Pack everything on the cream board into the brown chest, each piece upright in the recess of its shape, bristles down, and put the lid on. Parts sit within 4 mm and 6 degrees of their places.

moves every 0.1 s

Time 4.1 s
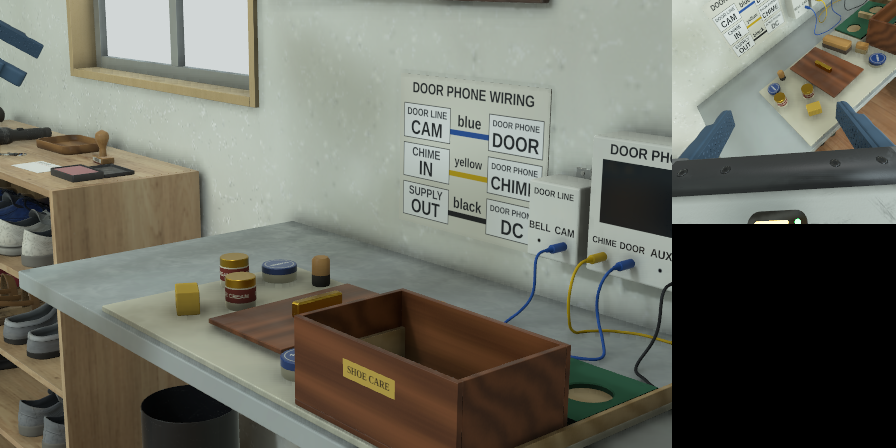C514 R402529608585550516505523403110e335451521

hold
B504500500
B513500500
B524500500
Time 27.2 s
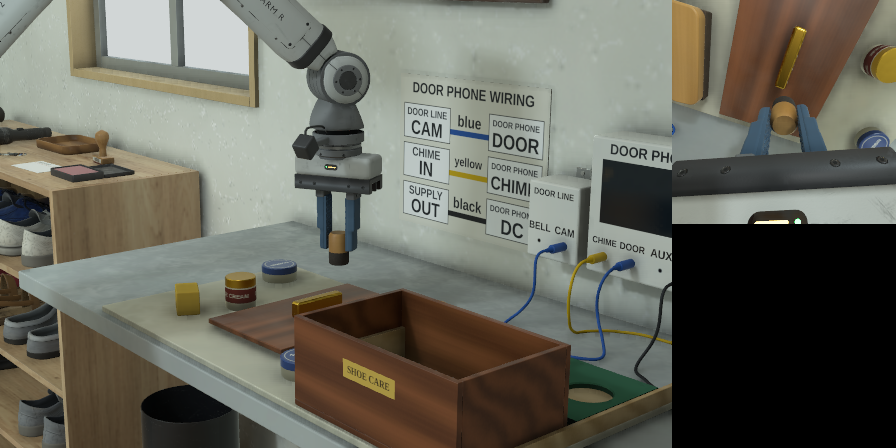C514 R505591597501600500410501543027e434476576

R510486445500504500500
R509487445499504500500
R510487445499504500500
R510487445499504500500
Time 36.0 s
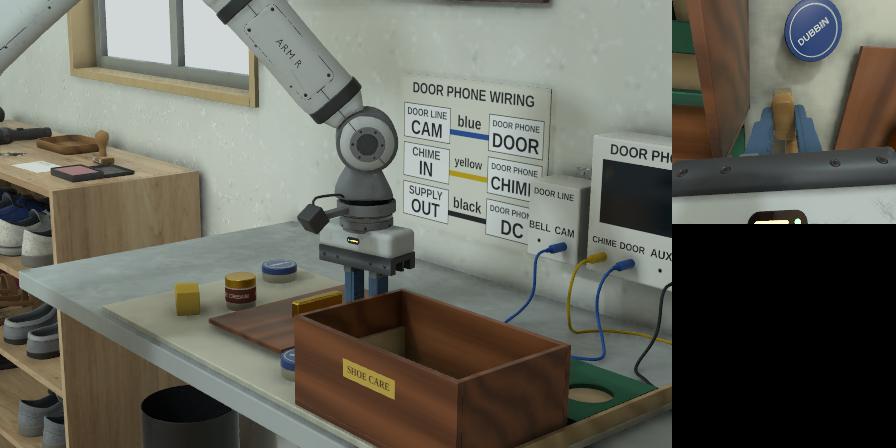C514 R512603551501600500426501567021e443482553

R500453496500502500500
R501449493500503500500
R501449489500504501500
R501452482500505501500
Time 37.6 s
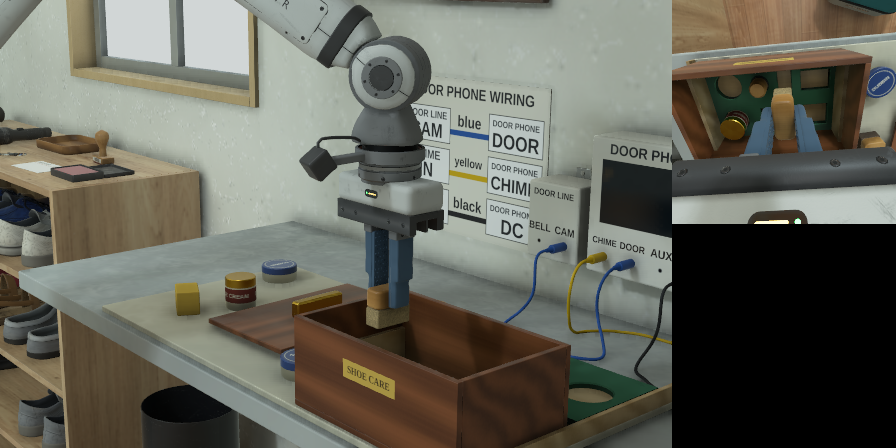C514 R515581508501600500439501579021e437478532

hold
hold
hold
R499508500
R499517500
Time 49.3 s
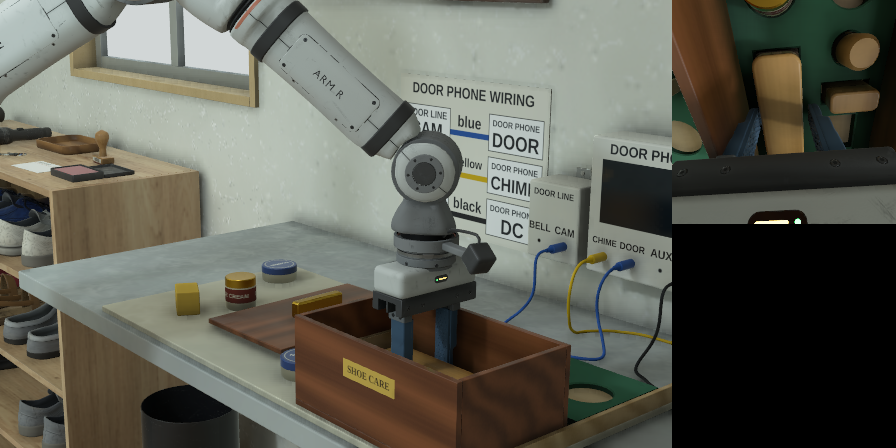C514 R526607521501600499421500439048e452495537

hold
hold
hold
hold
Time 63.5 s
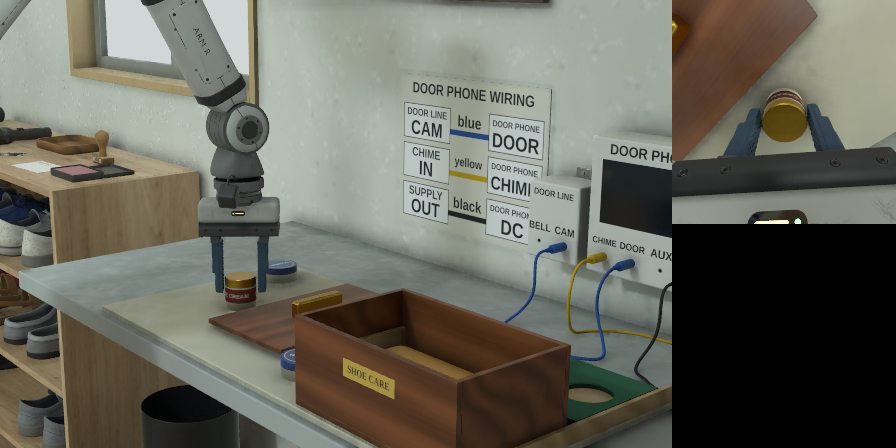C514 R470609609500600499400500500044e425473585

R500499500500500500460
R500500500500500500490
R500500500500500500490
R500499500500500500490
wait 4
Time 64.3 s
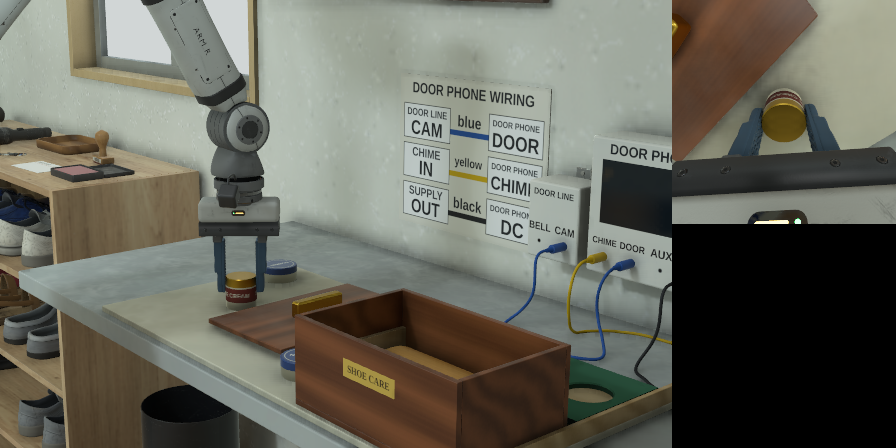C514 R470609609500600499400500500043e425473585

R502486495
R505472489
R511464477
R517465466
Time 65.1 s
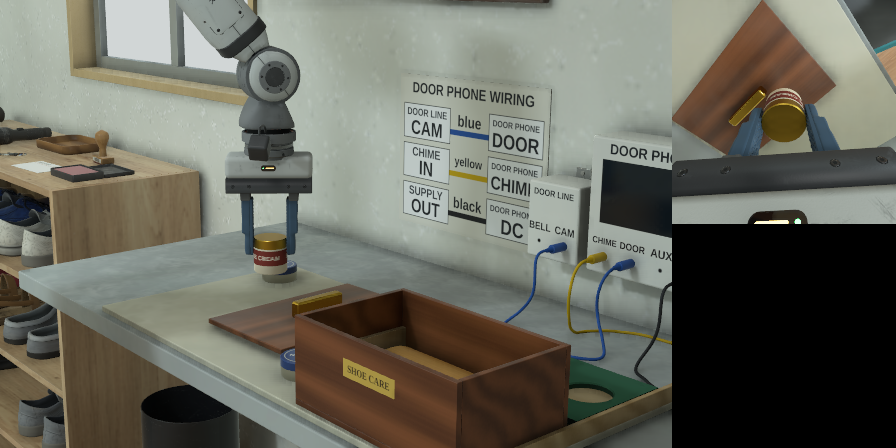C514 R483588583500600500400500500043e419464568

R525485451
R525486450
R526487450
R526489450
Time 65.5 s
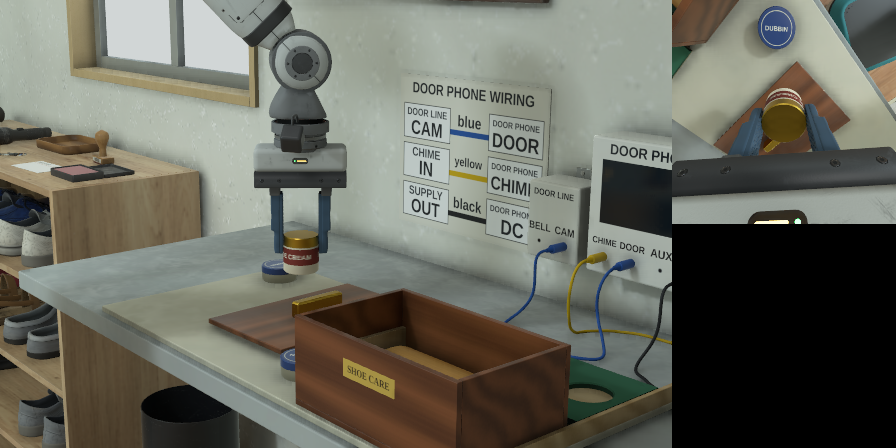C514 R494582562500600500400500500043e421464558

R526490450
R526490450
R526491450
R526492450
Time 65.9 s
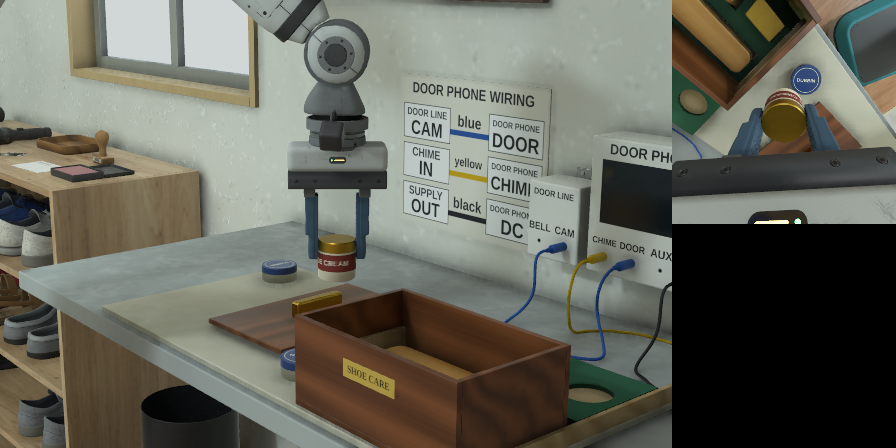C514 R504578540500600500400500500043e426467549

R527492449
R527492449
R526494449
R526495450
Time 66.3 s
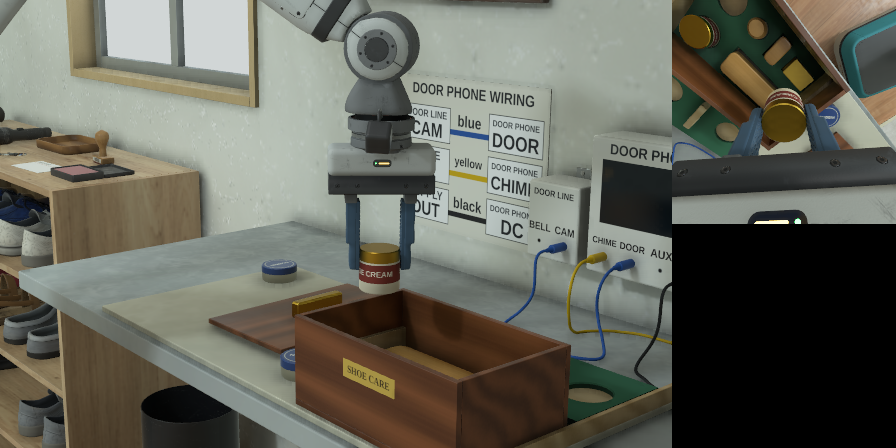C514 R515576519500600499400500500043e433473539

R526496450
R526498449
R526502449
R525506452
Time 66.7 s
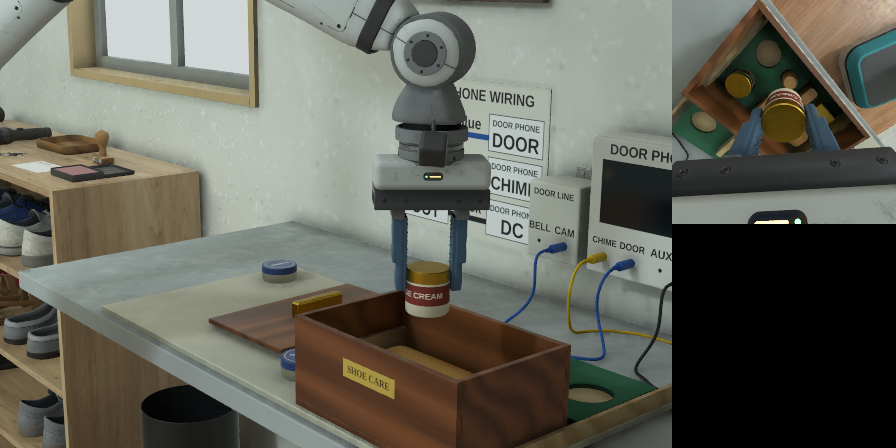C514 R526576497500600499400500500043e442485529

R520512463
R513516476
R506511489
hold
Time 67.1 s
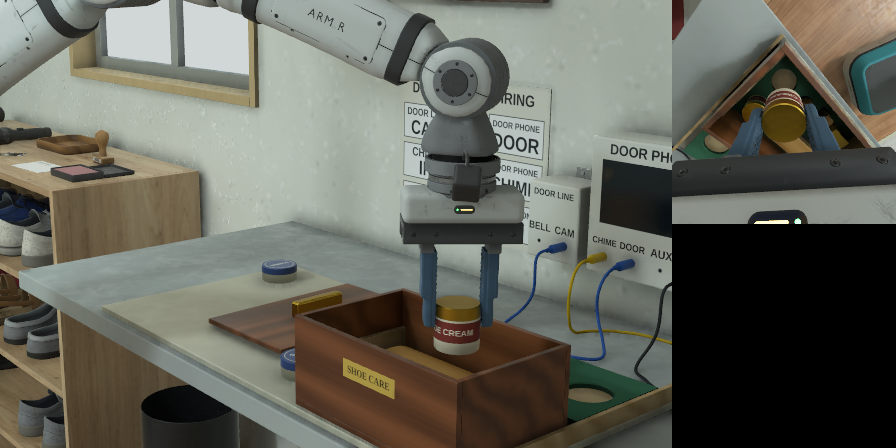C514 R530581488500600499400500500043e448495522

hold
hold
R500508501
R500517500
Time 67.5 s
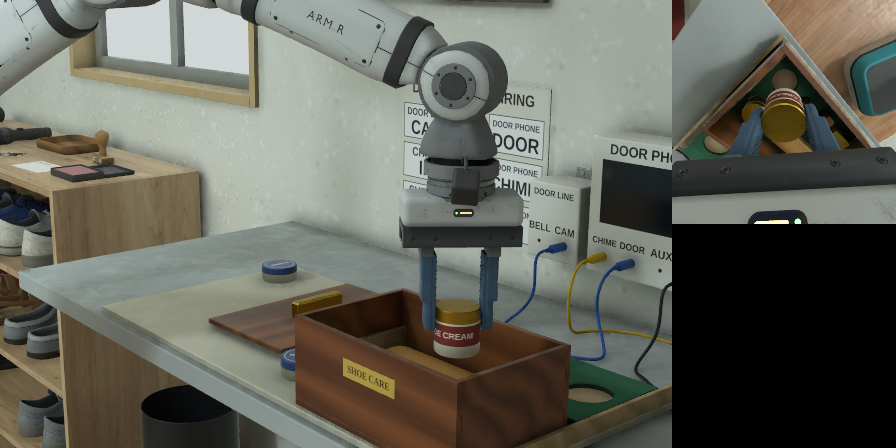C514 R530583488500600499400500500043e448495522

R499526500
R499530500501500499500
R499533500
R500532500
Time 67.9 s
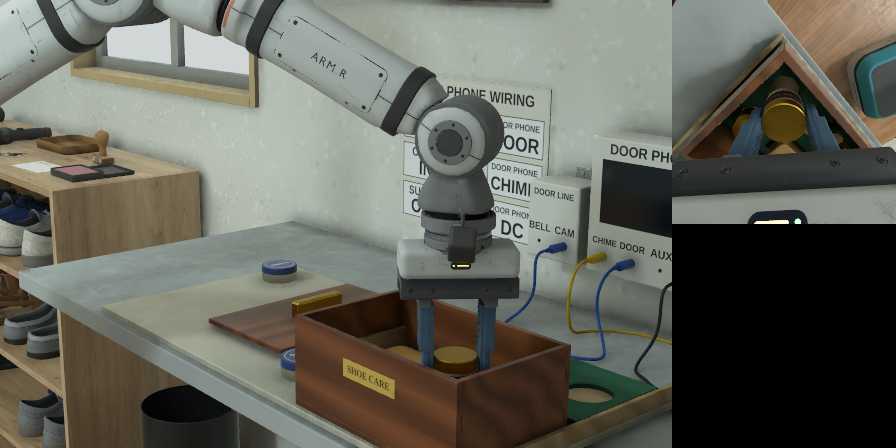C514 R530596488501600500400501500043e450499521

R500528500
R500523500
R499516500
R500511500
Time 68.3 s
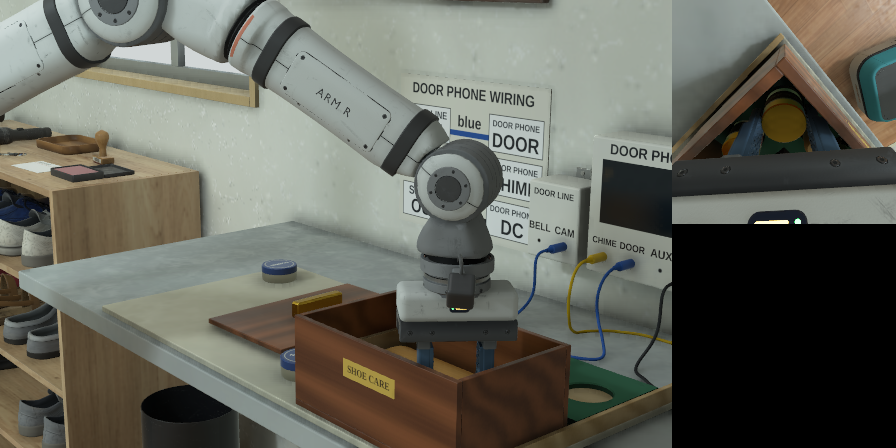C514 R530605488501600500400501500043e452504520

R500508500
R500507500
R499504500
hold
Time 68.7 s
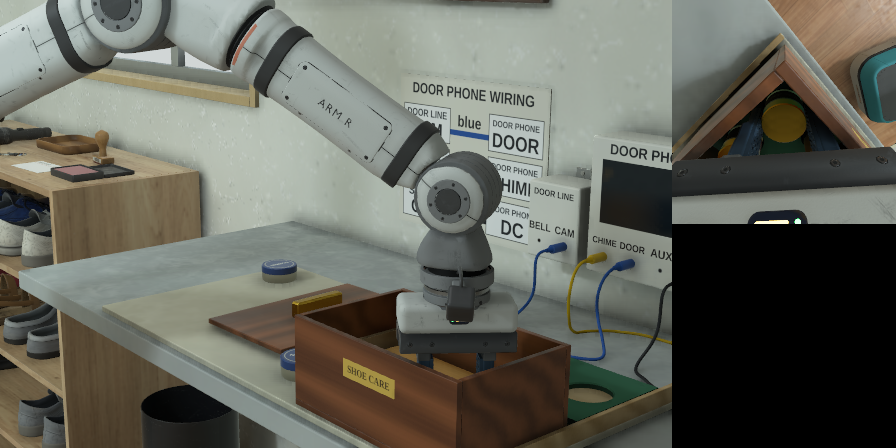C514 R530607488501600500400501500043e453506520

hold
hold
R500500500500500500510
R500500500500500500504
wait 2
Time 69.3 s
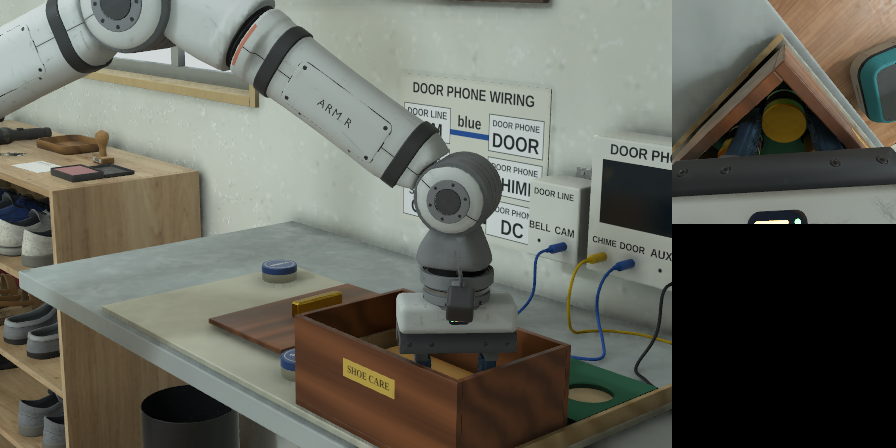C514 R530607488501600500400501500047e453506520

hold
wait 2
R500485500
R500469500
R501454502
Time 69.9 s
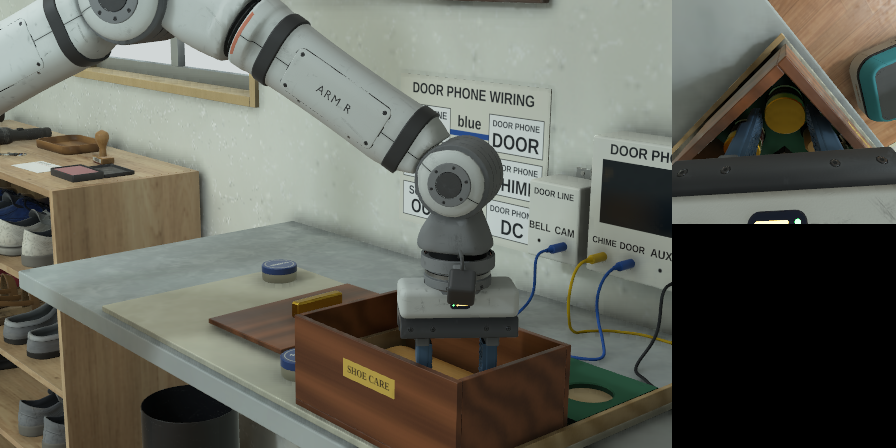C514 R530601488501600500400501500047e452503520

R503450506499499500500
R511458519496497500500
R518471532492494500500
R521483536488491500500
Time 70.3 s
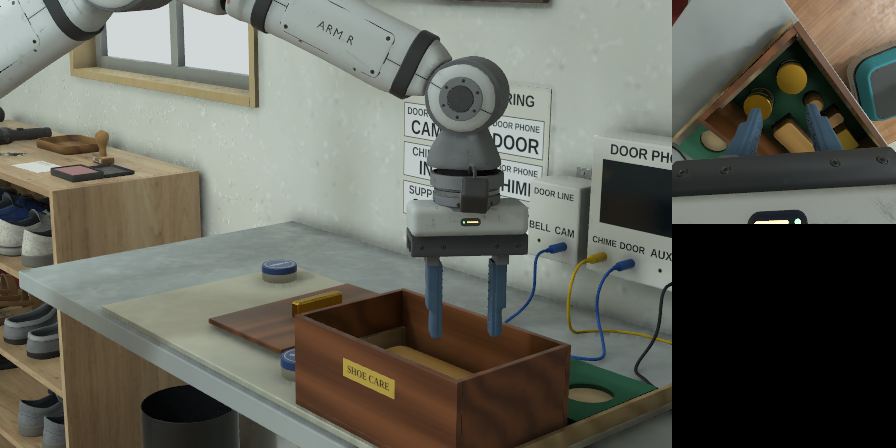C514 R534584495501600494400501496047e450496527

R520488531486489499540
R518491527485489498540
R518492527485488497540
R519493528484488496533
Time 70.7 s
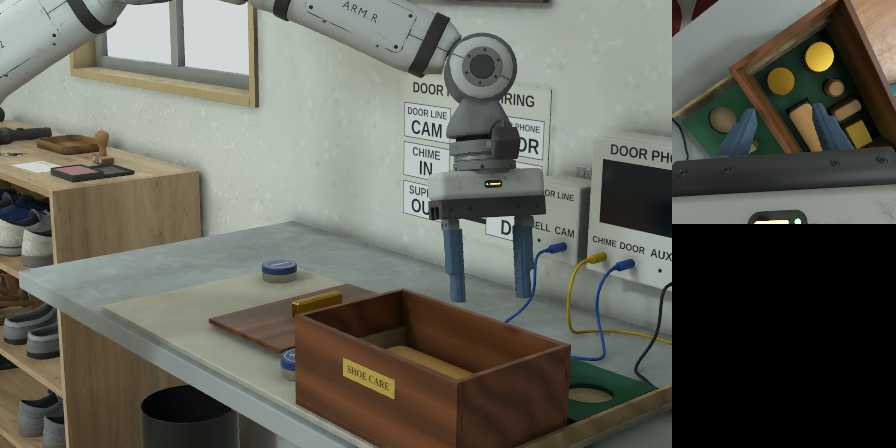C514 R543580508506596474402501479064e452495539

R519494528485488496500
R519497528485488495500
R519500528485488495500
R519503528486489494500
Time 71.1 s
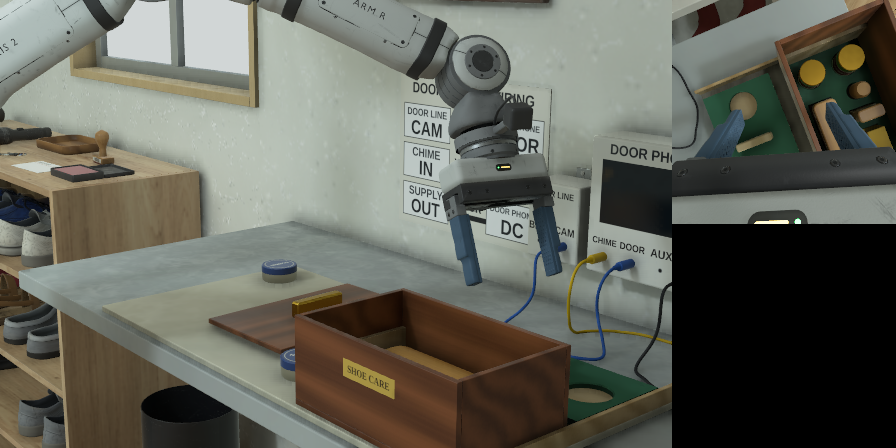C514 R550578518517589457406500465088e453495550

R519508527486489493500
R518514524486488492500
R516520522486488492500
R513529518487489492500
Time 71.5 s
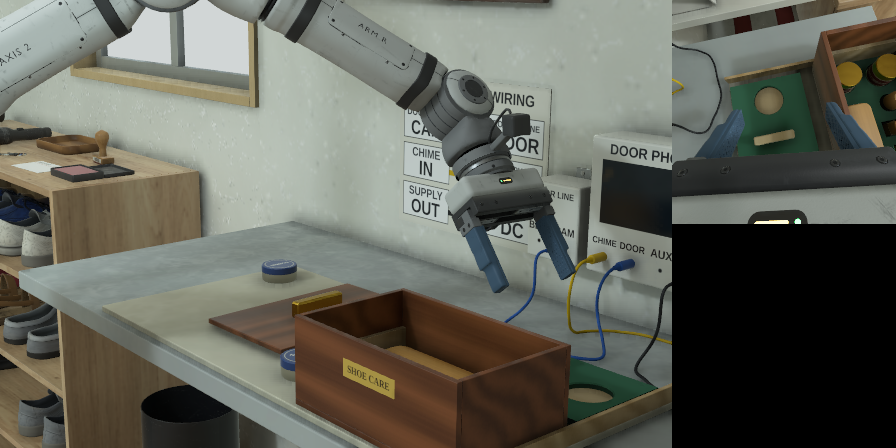C514 R559584530535574443415500448088e455498559

R511536514489490492500
R507536508493493494500
R503530503496496497500
R500517501
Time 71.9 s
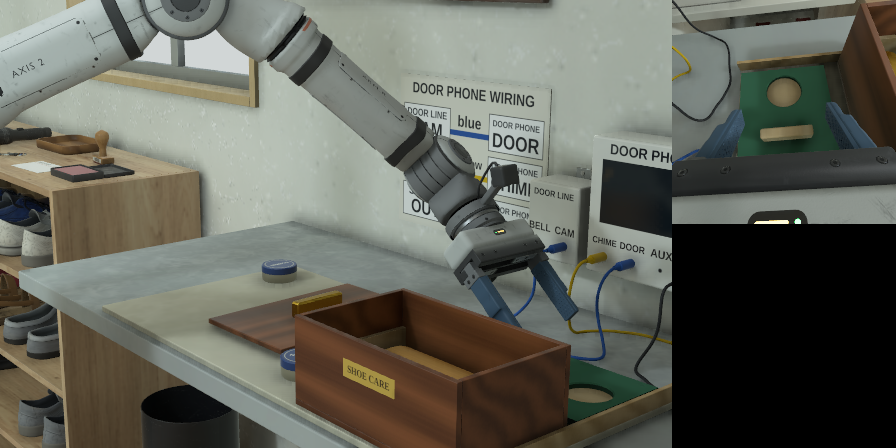C514 R562598534547564439421500439088e459506563

hold
hold
hold
hold
hold
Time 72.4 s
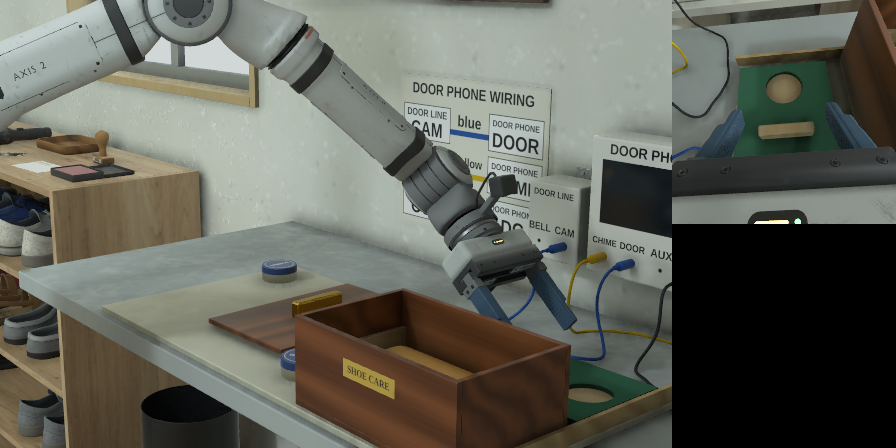C514 R562600535547564439421500439088e459507563

R501506499
R501513498500500499500
R501519499
R500518499500500500491
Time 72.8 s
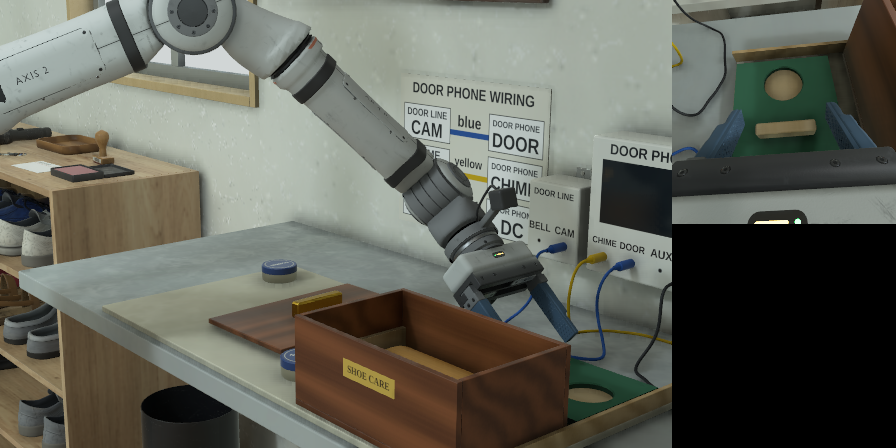C514 R562603534548564439421500439088e461510563

R500515500
R500512500
R500506500
R500502500
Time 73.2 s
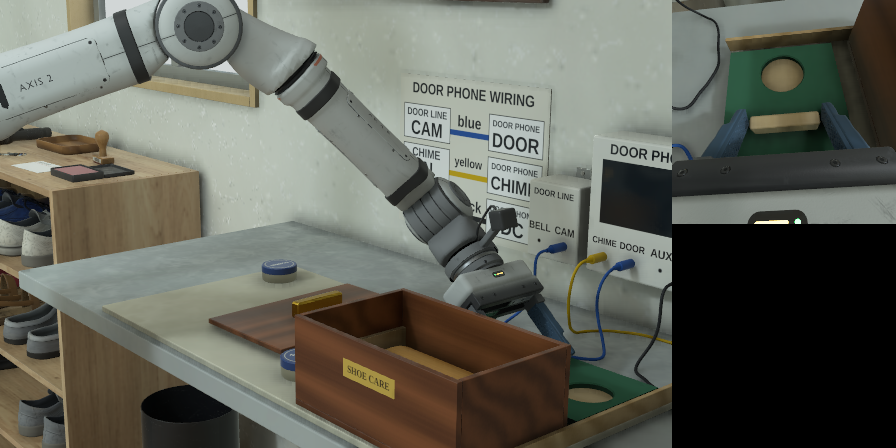C514 R563609534547564439421500439079e462514563

hold
R500500500500500500460
R500500500500500500460
R499500500500500500460
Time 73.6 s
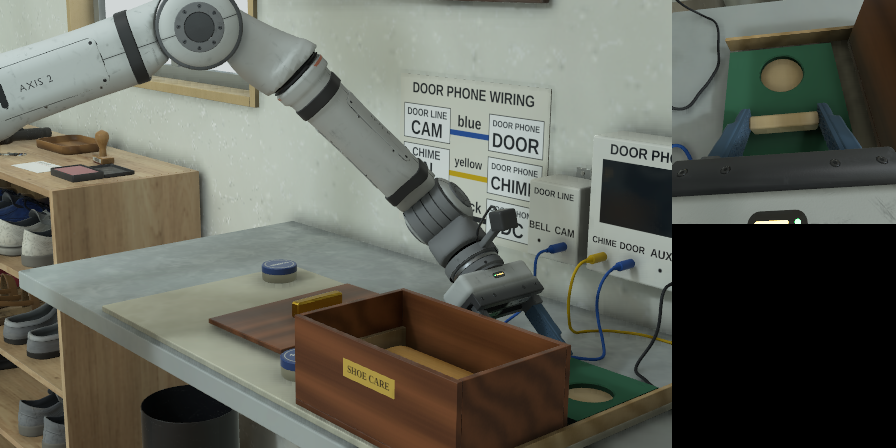C514 R563609534547564439421500439070e462514563

R499500500500500500490
R499500500500500500490
R500500500500500500490
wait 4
R500486500
R499471500
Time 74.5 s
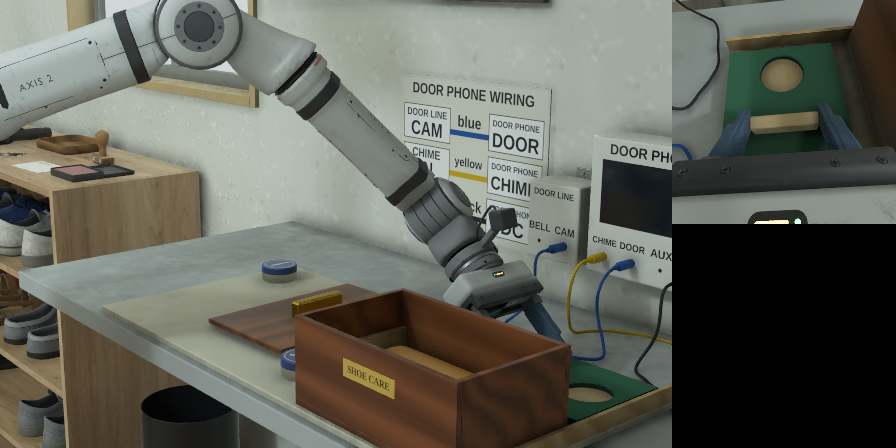C514 R563608534547564439421500439069e462513563

R498455499
R497448498
R495446495
R492447493
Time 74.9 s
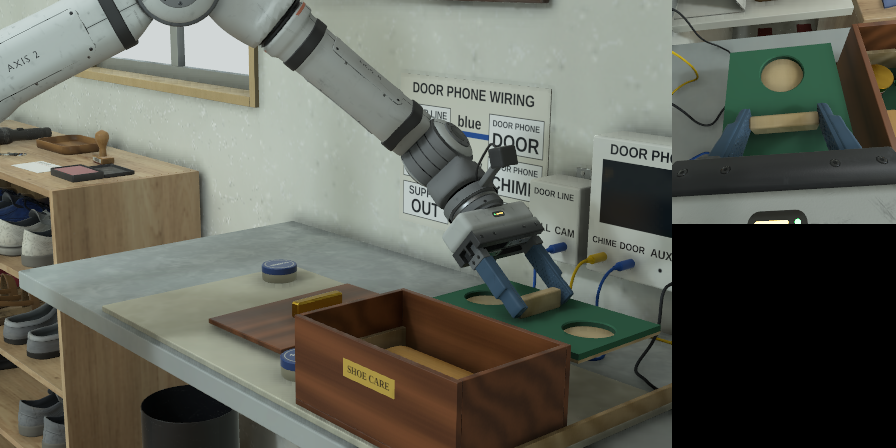C514 R561588533548564439421500439069e456500562

R485449488
R479454483
R470468476
R464484471
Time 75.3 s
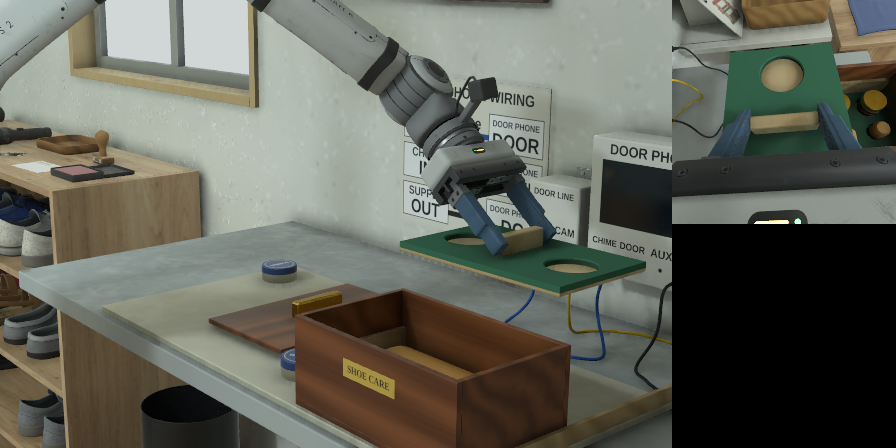C514 R553570526548564439421500438069e445484558

R460501468
R459512469
R460519469
R463521471500501500500
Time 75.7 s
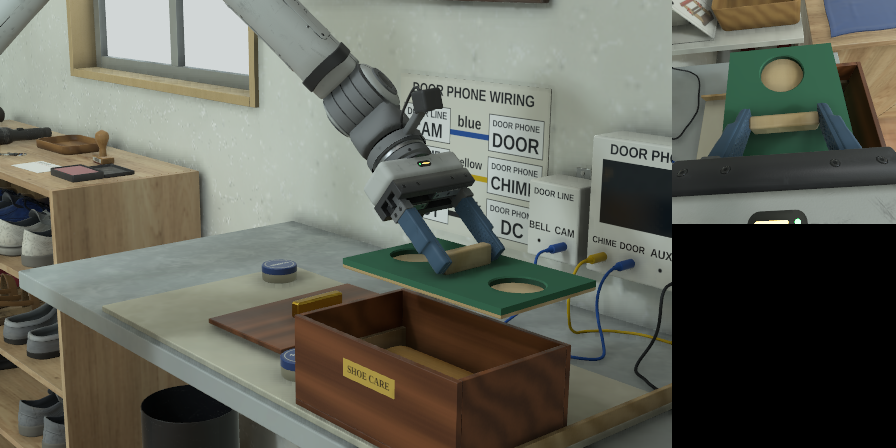C514 R536573513548563439421500438069e437476551

R472521478
R482519487
R492512494
R497505498
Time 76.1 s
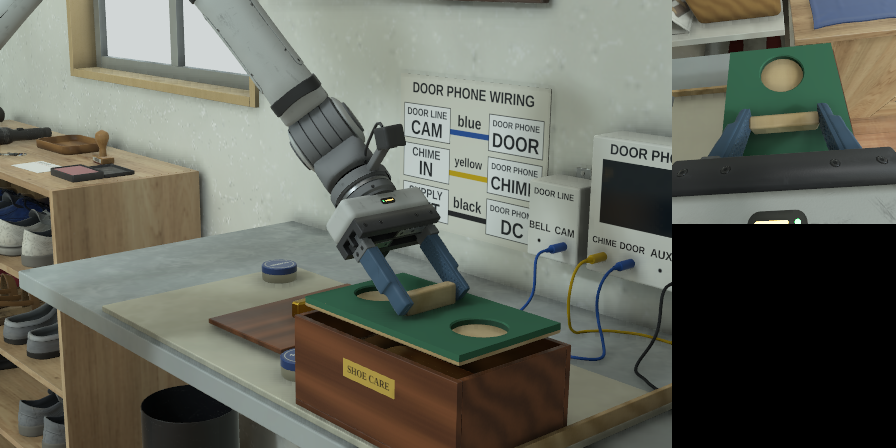C514 R527581507547563439421501439069e437475548

R499500500
hold
hold
hold
R500500500
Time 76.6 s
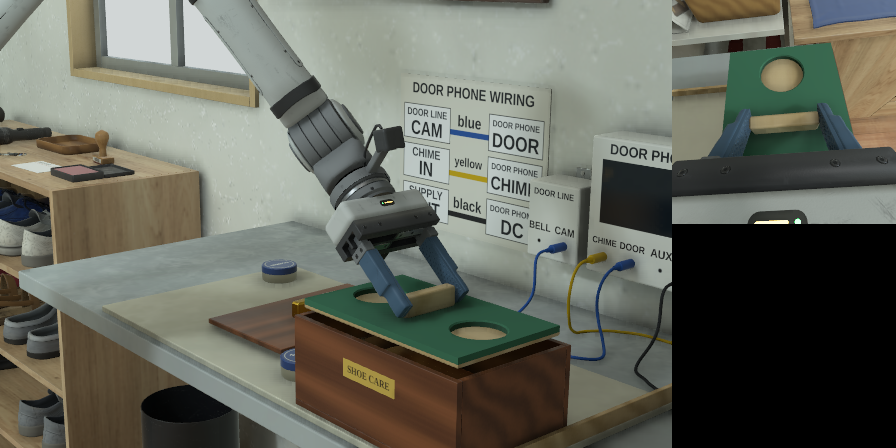C514 R527581507547564439421500439069e437475548

R500503500
R500505499
R500505499
R500505500
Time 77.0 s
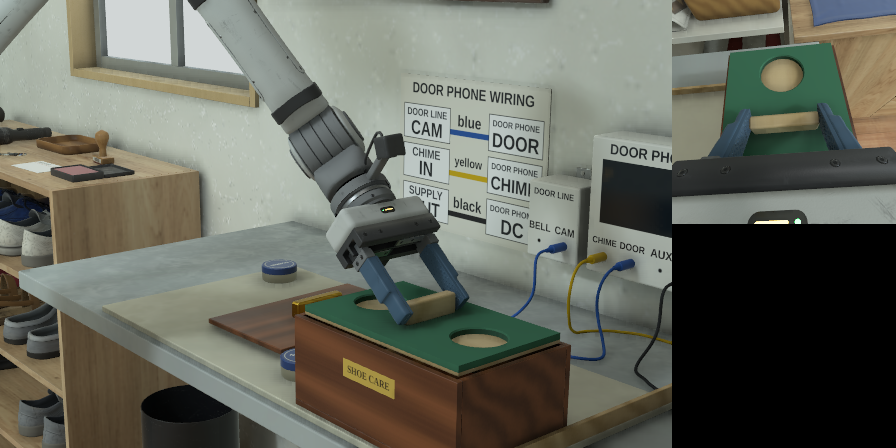C514 R527583507547564439421500439069e438476548

R500505501
R500505501
R500505500
R499506500
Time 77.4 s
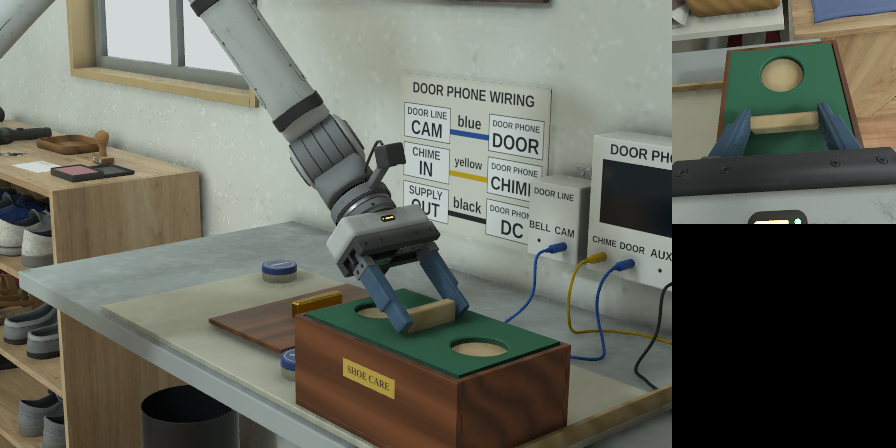C514 R528586507547564439421500439069e439478548

R499506500
R500505500
R500505500
R500505500
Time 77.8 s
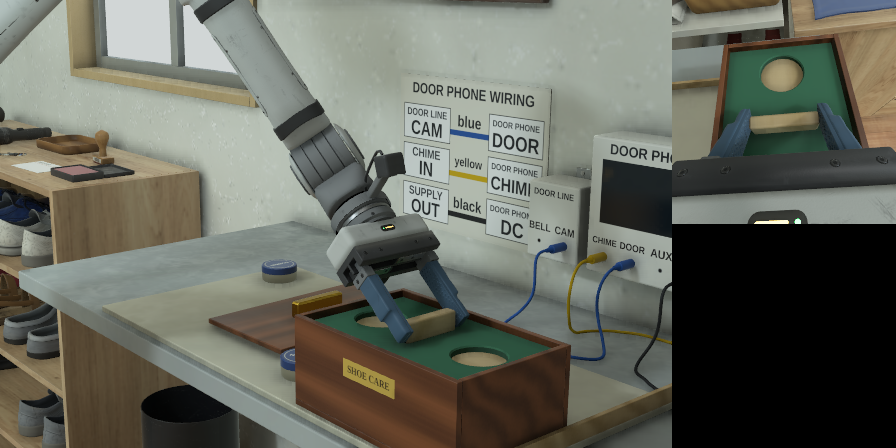C514 R528589507547564439421500439069e441479548

R499505500
R499505500
R499505500
R500505500
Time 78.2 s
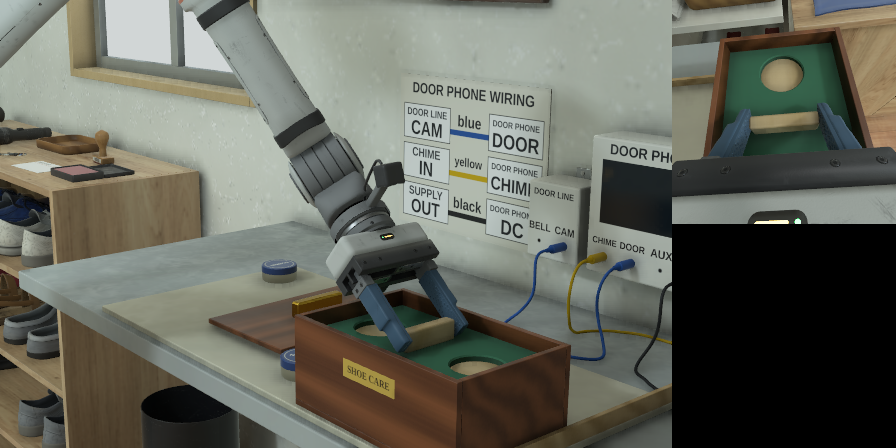C514 R527591507547564439421500439069e442481548

R500505500
R500505500
R500505500
R500505500
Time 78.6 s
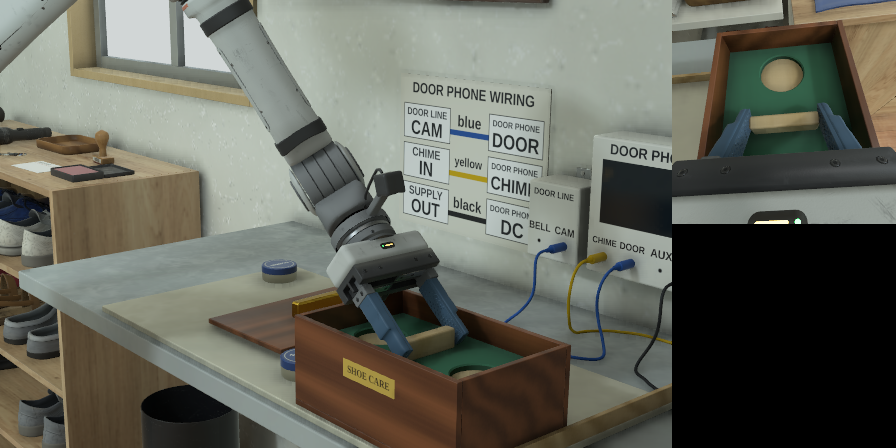C514 R528593507547564439421500439069e443482547

R499505500
R499503500
hold
R500500500
hold
R500500500500500500511
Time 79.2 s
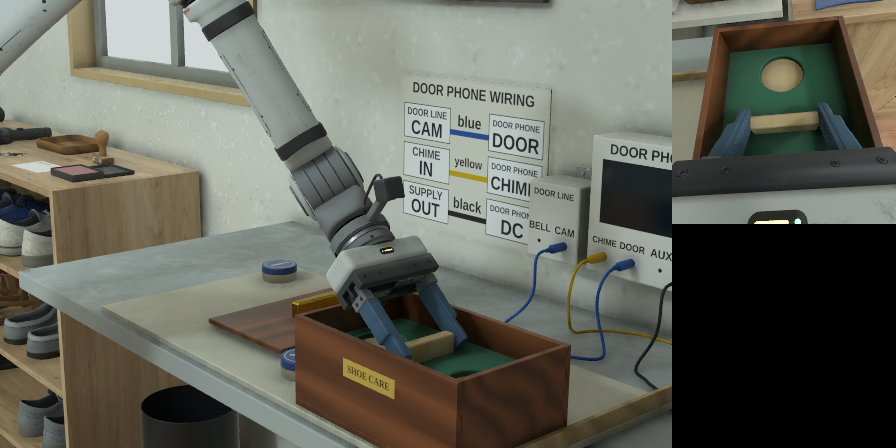C514 R527595507547563439421500439069e444483547

hold
hold
hold
hold
hold
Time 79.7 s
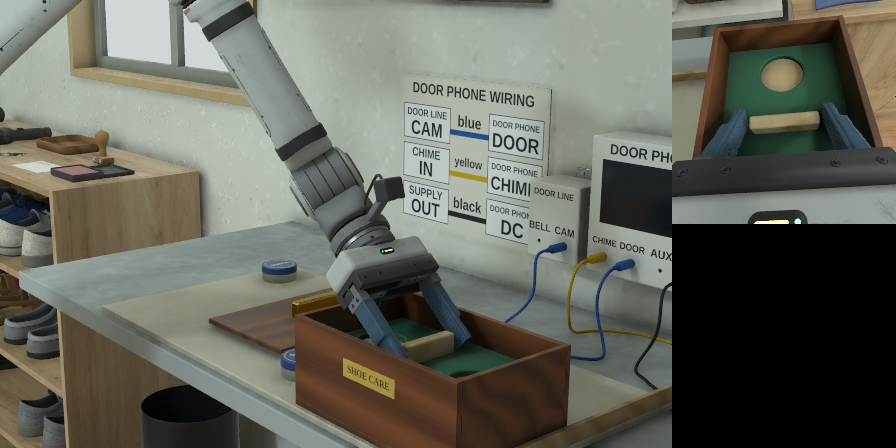C514 R527595507547564439421500439080e444483547

R500486500
R499471502
R495462511
R491464524500499500500
